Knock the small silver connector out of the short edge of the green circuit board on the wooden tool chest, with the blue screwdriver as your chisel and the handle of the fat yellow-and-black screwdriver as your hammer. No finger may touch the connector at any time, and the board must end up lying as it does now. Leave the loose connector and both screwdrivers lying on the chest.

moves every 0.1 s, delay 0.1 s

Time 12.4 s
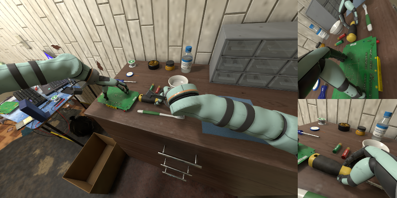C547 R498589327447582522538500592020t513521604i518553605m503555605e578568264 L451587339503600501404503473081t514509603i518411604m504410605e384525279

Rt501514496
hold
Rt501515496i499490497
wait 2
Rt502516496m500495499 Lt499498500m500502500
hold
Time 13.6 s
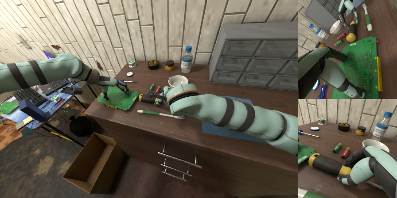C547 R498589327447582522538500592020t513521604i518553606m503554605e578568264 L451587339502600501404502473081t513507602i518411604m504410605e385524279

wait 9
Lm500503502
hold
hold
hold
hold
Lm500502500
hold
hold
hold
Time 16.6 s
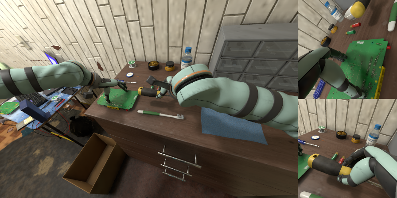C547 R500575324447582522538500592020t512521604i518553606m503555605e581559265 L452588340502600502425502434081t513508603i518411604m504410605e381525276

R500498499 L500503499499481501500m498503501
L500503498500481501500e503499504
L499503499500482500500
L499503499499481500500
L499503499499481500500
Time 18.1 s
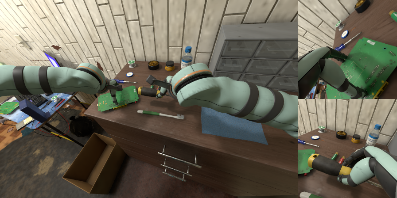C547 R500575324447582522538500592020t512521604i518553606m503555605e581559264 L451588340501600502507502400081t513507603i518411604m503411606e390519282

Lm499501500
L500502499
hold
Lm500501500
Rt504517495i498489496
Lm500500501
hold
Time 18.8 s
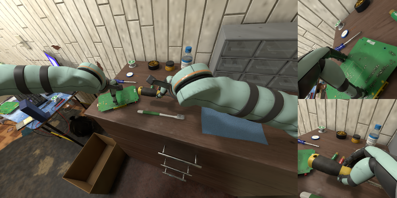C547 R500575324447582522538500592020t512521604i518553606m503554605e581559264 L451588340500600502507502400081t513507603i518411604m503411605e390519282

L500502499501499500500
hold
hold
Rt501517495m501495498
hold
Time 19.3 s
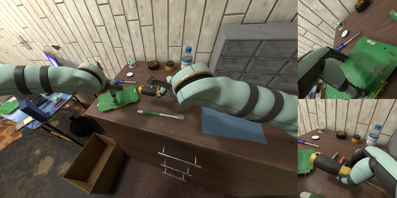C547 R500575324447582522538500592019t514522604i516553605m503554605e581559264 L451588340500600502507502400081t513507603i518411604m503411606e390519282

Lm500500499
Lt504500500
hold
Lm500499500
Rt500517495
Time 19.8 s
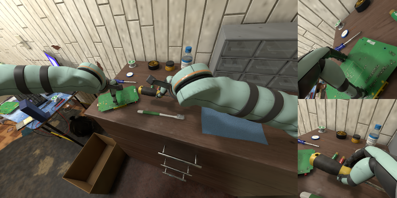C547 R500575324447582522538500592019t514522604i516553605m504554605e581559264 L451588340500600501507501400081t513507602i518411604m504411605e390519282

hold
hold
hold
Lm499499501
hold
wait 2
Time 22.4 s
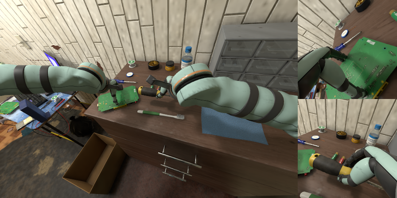C547 R500575324447582522538500592019t512522604i516553605m504554605e581559264 L451588340500600501507501400081t514507602i518411604m503409605e390519282

hold
Lm501501500
Lm501502500
hold
Lm500502500
hold
hold
Lt500499500
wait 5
Lm500502501
hold
hold
hold
hold
Rt500516495i501488496m500495498
hold
hold
hold
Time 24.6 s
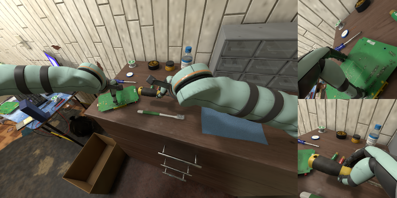C547 R500575324447582522538500592020t511521604i518553605m504555605e581559264 L451588340500600502508502400081t513507602i518411604m504410605e390519282

Rt503517496i499490497
Lt500499500
hold
hold
hold
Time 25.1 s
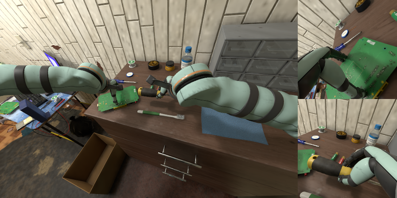C547 R500575324447582522538500592020t511521604i518553606m504555605e581559264 L451588340500600502508502400081t513508602i518411604m504410605e390519282

hold
Rt504517495
Lt499499500
hold
hold
hold
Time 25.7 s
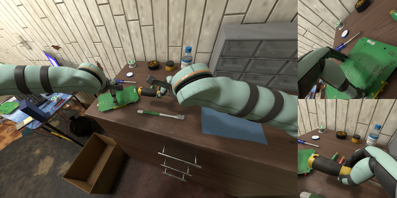C547 R500575324447582522538500592020t512522604i518553606m504555605e581559264 L451588340500600502508502400081t513508602i518411604m504410605e390519282

Lm500502500
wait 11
Lm500502501
hold
hold
hold
hold
Rt504517495i499489496
hold
hold
hold
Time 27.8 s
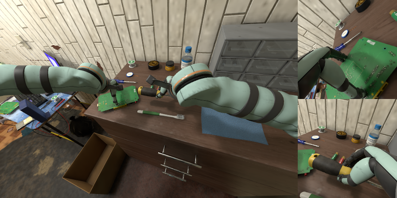C547 R500575324447582522538500592020t513521605i517553606m504554605e581559264 L451588340500600502508502400081t513508602i518411604m503410605e390519282

hold
hold
hold
Lm500501501
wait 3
Lm500502500
Rt501517495
hold
hold
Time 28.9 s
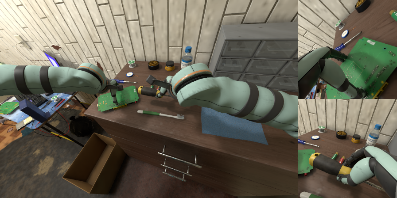C547 R500575324447582522538500592019t513522605i517553605m504554605e581559264 L451588340500600502508502400081t513508602i518411604m503410605e390519282

hold
hold
Lm500501500
hold
hold
hold
hold
hold
hold
hold
hold
hold
hold
hold
hold
Lm500502501
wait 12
Rt501517495
hold
hold
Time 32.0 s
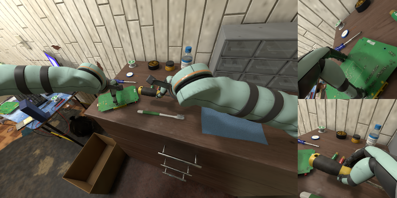C547 R500575324447582522538500592019t513522604i517553605m504554605e581559264 L451588340500600502508502400081t513508602i518411604m503410605e390519282

hold
Lm500501500
hold
hold
Lt500498501
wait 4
Lt500499500
hold
hold
hold
Lm500502501
hold
hold
hold
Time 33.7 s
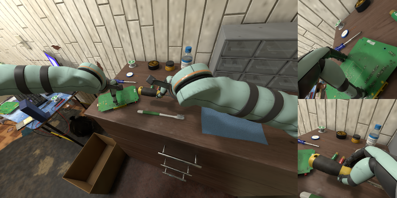C547 R500575324447582522538500592019t512522604i517553605m504554605e581559264 L451588340500600502508502400081t513507602i518411604m503410605e390519282

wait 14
Lm501501500
hold
hold
hold
hold
Lm500502500
hold
hold
hold
Lm500501501
hold
hold
hold
hold
Rt502517495i500489497m499496499 Lm499501500
hold
hold
hold
Lt501499500
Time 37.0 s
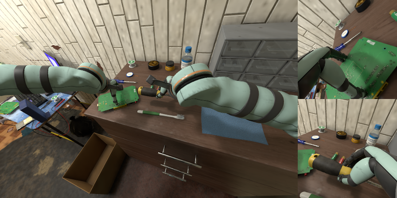C547 R500575324447582522538500592020t512522604i518553606m503555605e581559264 L451588340500600502507502400081t513507602i518411604m503411605e390519282

hold
hold
hold
hold
Lm500500501
hold
hold
hold
L499502499
hold
hold
Lm500501500
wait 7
L503502498
L506502496
L510502494m500501500
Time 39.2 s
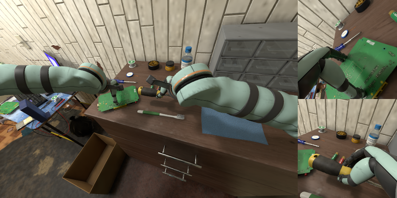C547 R500575324447582522538500592020t512522604i518553606m503555605e581559264 L452588339500600502507502400081t512507602i518411604m503410605e391519282

L512502494
L511502494
L509502495t504500500
L505502497
hold
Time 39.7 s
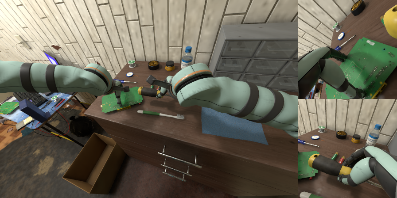C547 R500575324447582522538500592020t512522604i518553606m503555605e581559264 L457588337500600502507502400081t511507602i518411604m503410605e394517284

Lt504499501m501502500
Lt504499501
hold
Lm501501501
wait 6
Rt503516495m501495498
hold
hold
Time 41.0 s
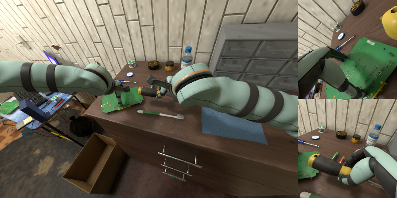C547 R500575324447582522538500592020t512522604i518553606m503555605e581559264 L457588337500600502507502400081t513507602i518411604m504410605e395517284

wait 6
Lm500501501
hold
hold
Lm500501500
hold
hold
L500494499
L499485502501500500500t501492504i500502501m500503500
L492475515504505500500t498485503i500508501m500508500
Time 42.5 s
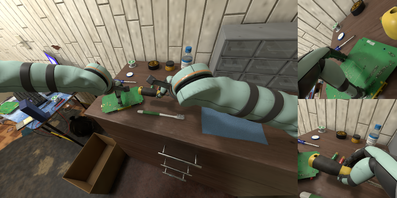C547 R500575323447582522538500592020t513522604i518553606m504555605e581559264 L457587337500600501507501400081t515507603i518411604m503411605e394517283

L484471528507510499500t497484501i500511501m500512500
L479473535509512499500t498492499i500512500m500512500
L478479539510513499500t499496499i500511500m500512500
L477489541511514499500t500496499i500511500m500512500
L477498540511514499500t500496500m500508500
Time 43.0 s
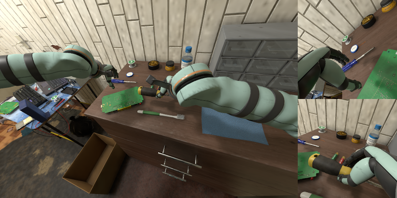C547 R500575323447582522538500592020t513522604i518553606m504555605e581559264 L449574353503599513490513401054t513492605i518425605m504425605e387520279

L480502535509512499500t501480497i500508499m500503499
L484503527508509499500t500499500i500502500m500502500
L492501514505505500500t500497500i500504500m500503500
L498499503t501486497i500514498m500510499
Lt500502500i500502500m500502500
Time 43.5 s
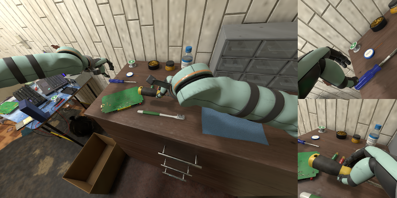C547 R500575323447582522538500592020t513522604i518553606m504555605e582559264 L440575370508596526471527408036t513483604i518435605m504434605e386522279

Lm500501500
Lm500497501
L501501499m500499500
L502511503
L504521507e513503514
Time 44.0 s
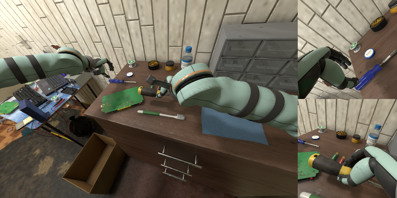C547 R500575323447582522538500592020t513522604i518553606m504555605e581559264 L440576371508596526471527408035t513484604i518437605m503436605e386522279

L504527505500499499500
L502527502
L501518500
L501509498
L501503498
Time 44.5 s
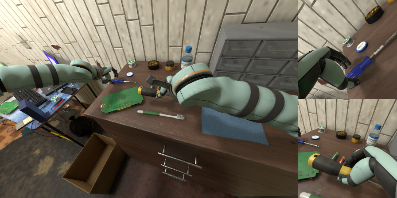C547 R500575323447582522538500592020t513522604i518553606m504555605e581559264 L441589373509596526472528408036t513485604i518437605m503436605e391524284

L500502499
hold
Lt501497501i500505500m500505500
hold
Li500505500
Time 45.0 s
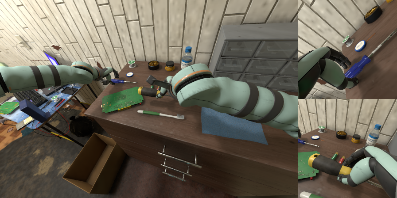C547 R500575324447582522538500592020t513522604i518553606m504555605e581559264 L441590373509596526472527408033t512483604i518438605m504437605e391524285

Lt501496500i500505500m500505500
Rt501516496i500488496m500494498 Lt501496500i500505500
Li500505500m500505500
Lt500497500i500505500m500505500
Lt500497500i500505500m500505500
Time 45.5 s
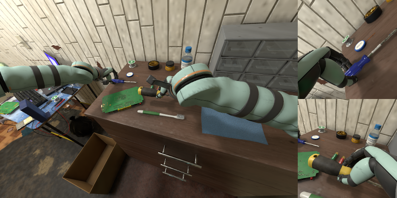C547 R500575324447582522538500592020t512521604i519553606m504555605e581559264 L441590373509596526472527408020t513478604i518446605m504445605e391524285

Lt500502500i500501500m500505500
Lt500497500i500503499m500500499
Lt501491498i500507498m500502499
Lt502485496i499510496m500503498
Rt503517495 Lt502484495i499510496m500504498
Li499512496m500506498
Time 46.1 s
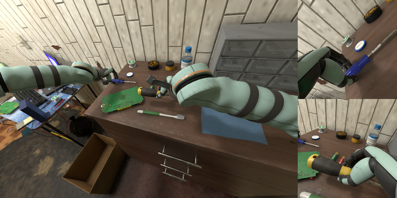C547 R500575324447582522538500592020t512521605i519553606m504555605e581559264 L441590373509596526472527408016t513476604i518448605m503448605e391524285

hold
Lt501486496
hold
R501495499 L500493499501500501500
R501489499 L500482498501501501500
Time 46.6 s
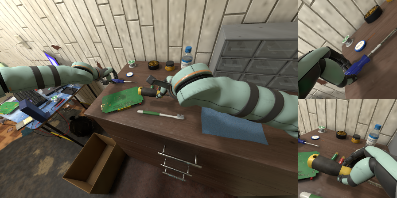C547 R500575323447582522538500592020t512521604i519553606m504555605e581559264 L441590373509596526472528408015t513476604i517449605m503448605e391524285

R500482498 L500475497505504502500
R499477497501499500500 L500475495510508505500
R497476498504498501500 L500478494513510507500
R495477499506497501500 L499481495513511507500
R494478498507497501500 L499481496513511507500
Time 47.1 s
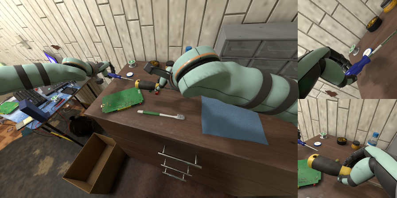C547 R500565323446581524536497593020t512521604i519553606m504555605e581554265 L441579372505591540459539418015t513476604i517449605m503448605e386524280

R494479498508497501500 L500481495514511507500
R494479498509497501500t504517495i498489496 L500481494514511506500
R494479498508497501500 L499481494513511506500
R494479498508496501500 L498482494513511507500
R493479498508496501500 L499482493514512507500
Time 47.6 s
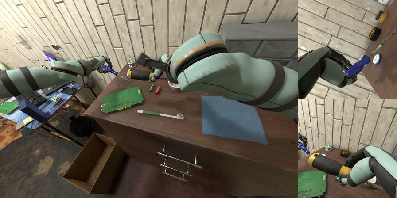C547 R496553323443576532531483594019t513521605i517553606m503554605e580551265 L440569371505579562438551440015t513476604i517449605m503448605e380526274

R492480498508497501500 L499483491514512507500
R492481498509497501500 L498484489513511507500
R491483498509497501500 L497484486513511507500
R489484499508497501500 L496484484514511507500
R488484499508497501500t501517495m500496498 L497486481514511507500
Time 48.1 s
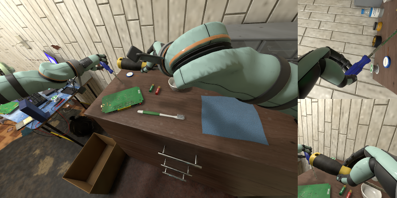C547 R491544324440569540525469592019t514521605i517553606m503554605e578549266 L439561367512561578421553470015t513476604i517449605m503448605e374530268

R486484499508496501500 L497488478513511507500
R483485499508496501500 L498489477513512507500
R481487500508497501500e487497504 L498490477514512507500e489545486
R479489500508497501500 L497491477514511507500
R478490500508497501500 L496491477514511507500
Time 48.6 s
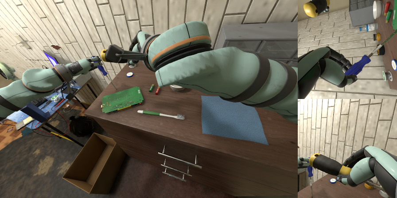C547 R481536325437563546520456587019t513521604i517553606m503554605e572548269 L437556356523542588411546501015t513476604i517449605m503448605e366547259

R478491500508497501500 L496491477514512506500
R477492500508497501500 L497492478514512507500
R477493500508497501500 L497494478514512507500
R477494500507497501500 L497495477514512507500
R477493500507497501500t500517495e483498502 L496497476514512507500
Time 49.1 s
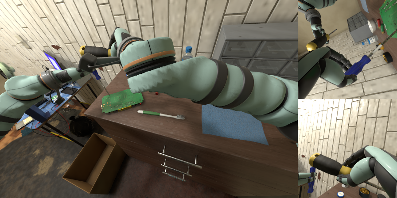C547 R468533326434555551515444581019t513521604i517553606m503554605e563549271 L435553344538522590410531530015t513476604i517449605m503448605e366568252

R477493500508497501500e484497502 L496500475514512507500
R477493499508497501500 L497501474514512506500
R478493500507497501500 L497503474514511506500
R480493500506497501500 L497503477513510506500
R483495500506498501500 L498502480511509505500
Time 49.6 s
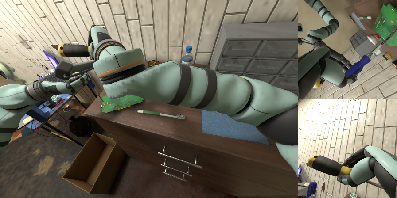C547 R455529327430548554511433574019t511521604i517553605m503554605e553548272 L433554331554505584416509554015t513476604i517449605m503448605e368579245

R489496499504498501500 L499501486508507504500
hold
R500498498501500500500
R501498499
hold
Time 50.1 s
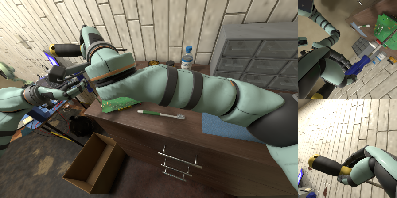C547 R450528328429545555510430571019t511521604i517553605m503554605e549548272 L433555327561501580420500561015t513476604i517449605m503448605e368581243

R500497497 L500499497
R499496496 L499501496
R498496497 L499503496t500485496i500511496
R499497498 L500503497
Rt503516495 L501502498
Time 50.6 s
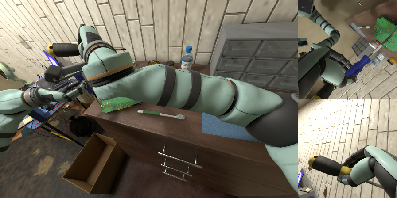C547 R450528327429545555510430571019t511521604i517553605m503554605e548548272 L433556326561500580420500561015t512476604i518449605m503448605e368582242

hold
hold
hold
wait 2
R501497497
hold
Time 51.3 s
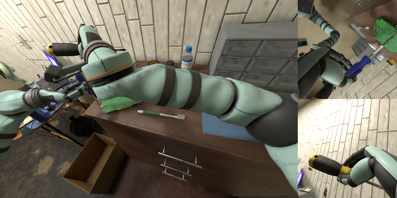C547 R450528327429545555510430571020t512521604i517553605m503554605e548548272 L433557326561500580420500561015t512476604i518449605m503448605e369582241

hold
hold
R505498497 L504496498t502485495
R509498496e508499500 L506495497
R507498496 L505498497
L502501498
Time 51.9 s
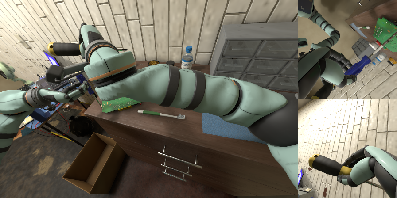C547 R452527327429544555510430570020t512521604i517553605m503554605e550548272 L434557326561500580420500561015t512476604i518449605m503448605e369582242

hold
hold
hold
hold
R493537504485500482500
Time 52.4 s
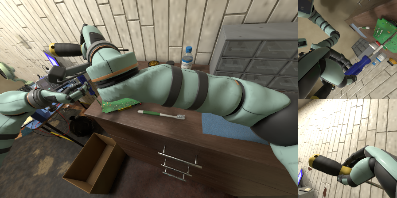C547 R452528326429545555510430571020t512521604i517553605m503554605e550548272 L434557326561500580420500561015t512476604i518449605m503448605e369583242

R491565506475500469500e487476499
R498511500495500493500e498491500
R508447492518500522500e510513501
R512449491517500522500e509516500 Lt503485496
R507480495507500509500e503508500
